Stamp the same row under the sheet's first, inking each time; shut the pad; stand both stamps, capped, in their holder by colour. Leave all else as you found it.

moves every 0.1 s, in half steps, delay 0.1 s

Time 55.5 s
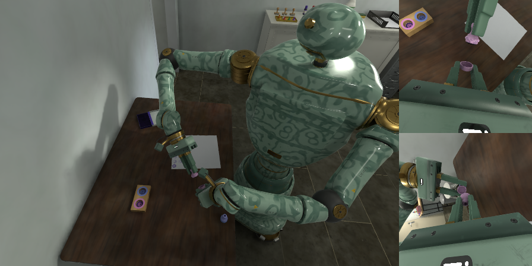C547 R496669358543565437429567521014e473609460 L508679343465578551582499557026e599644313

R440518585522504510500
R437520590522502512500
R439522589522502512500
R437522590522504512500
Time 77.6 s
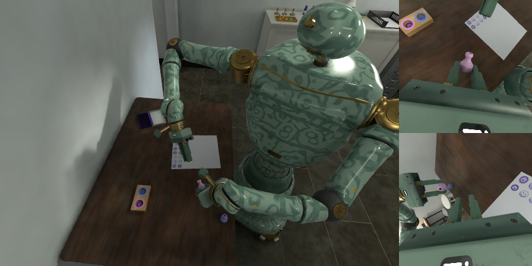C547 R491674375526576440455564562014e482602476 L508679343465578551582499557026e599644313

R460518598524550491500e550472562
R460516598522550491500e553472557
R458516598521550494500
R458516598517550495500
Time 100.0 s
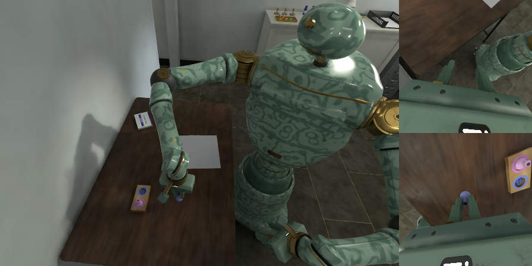C547 R481683339501600500404501528014e471603407 L559680307465578551582499557050e649644296

R403500531501536502500
R403500531500536500500
R405500531500536500500
R411504529501534502500
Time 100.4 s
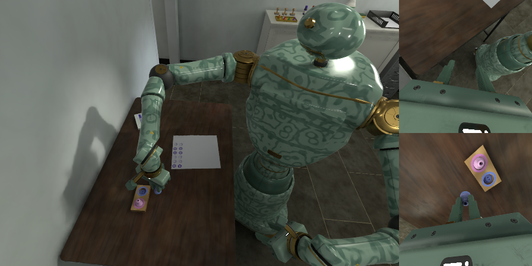C547 R459684347501600500415501553014e469604414 L559680307465578551582499557050e649644296

R435514520501524502500
R464522511499512502500
R485520505
R496512501
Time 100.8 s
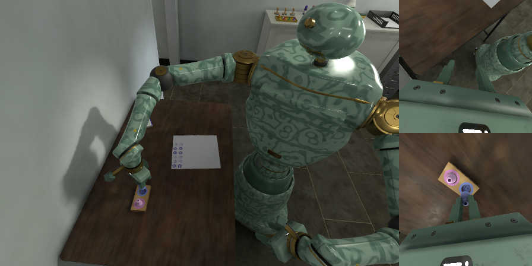C547 R447687350500600500425500566014e470607414 L559680307465578551582499557050e649644296

hold
hold
hold
hold
R502512499
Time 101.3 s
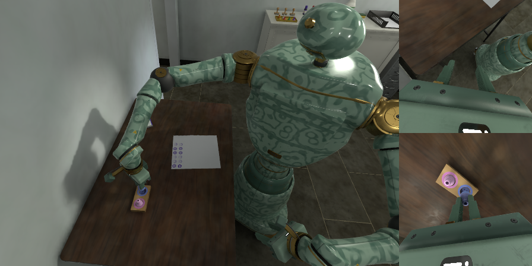C547 R447688350500600500424500565014e470607414 L559680307465578551582499557050e649644296

R501522498499500502500
R501526498
R502522499
R501520502
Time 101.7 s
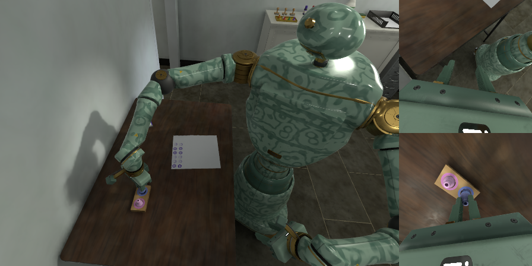C547 R447692350499600500424499565014e470609413 L559680307465578551582499557050e649644296

R501518502
R502516501
R502510499
R500504500
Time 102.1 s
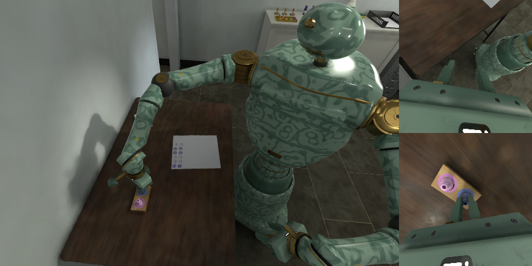C547 R447697350499600499424499565014e471612412 L559680307465578551582499557050e649644296

R500504500500500500526
hold
hold
hold
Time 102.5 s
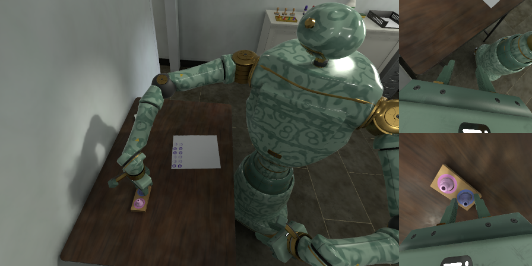C547 R447698350499600500424499566040e471612412 L559680307465578551582499557050e649644296

hold
L500498500
hold
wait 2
R501478502
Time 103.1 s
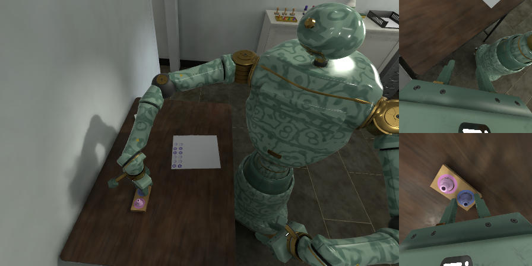C547 R447697350499600500424499565040e471612412 L559680307465578551582499557050e648644296

R502456501500500500520
R507434504
R512418507
R520412511
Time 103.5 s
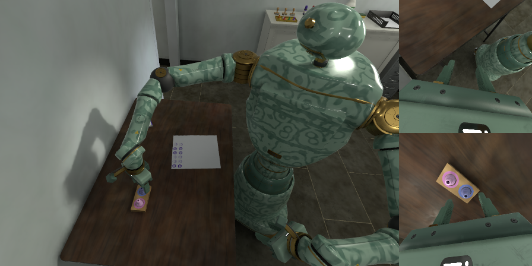C547 R448684350498600499424499565060e469605416 L559680307465578551582499557050e648644296

R529416512e495452531
R526432511e498456520
R519452509e500470513
R510476505e500488506
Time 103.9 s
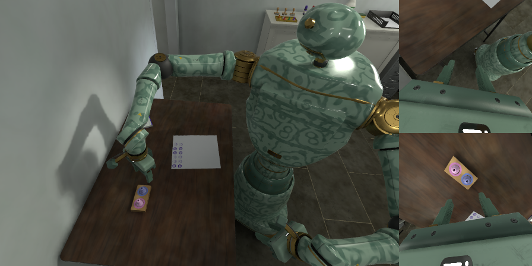C547 R454669352498600499424499565060e468596421 L559679307465578551582499557050e648644296

hold
R500498500
hold
hold
